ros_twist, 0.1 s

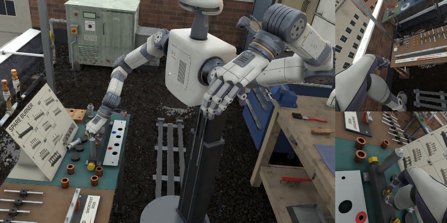R 455 -147 924, 1 0 -100, 95 33 0, 4, tips 15 34 124, 15 60 125, 7 45 63, -10 43 56, -22 42 51. L 348 535 1494, 0 0 -100, -100 0 0, 96, tips 15 12 123, 21 -106 124, 4 -106 125, -13 -107 122, -28 -104 102. Base. Camera 799 984 1832, -47 -72 -52, -87 49 10

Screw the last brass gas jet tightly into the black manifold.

right_twist: {linear: {x: -0.001, y: -0.001, z: -0.009}, angular: {x: 0.00, y: 0.00, z: 0.00}}
right_gripper: {position: 0.000}
right_thumb: {thumb_x: -0.014, thumb_y: -0.095, thumb_z: 0.025}
right_index: {index_x: -0.015, index_y: 0.086, index_z: 0.025}
right_middle: {middle_x: 0.000, middle_y: 0.000, middle_z: 0.000}
right_ring: {ring_x: 0.000, ring_y: 0.000, ring_z: 0.000}
right_little: {little_x: 0.000, little_y: 0.000, little_z: 0.000}
left_twist: {linear: {x: 0.000, y: 0.000, z: 0.000}, angular: {x: 0.00, y: 0.00, z: 0.00}}
left_gripper: {position: 0.096}
left_thumb: {thumb_x: 0.000, thumb_y: 0.000, thumb_z: 0.000}
left_index: {index_x: 0.000, index_y: 0.000, index_z: 0.000}
left_middle: {middle_x: 0.000, middle_y: 0.000, middle_z: 0.000}
left_ring: {ring_x: 0.000, ring_y: 0.000, ring_z: 0.000}
left_little: {little_x: 0.000, little_y: 0.000, little_z: 0.000}
cmd_vel: {linear: {x: 0.000, y: 0.000}, angular: {z: 0.00}}
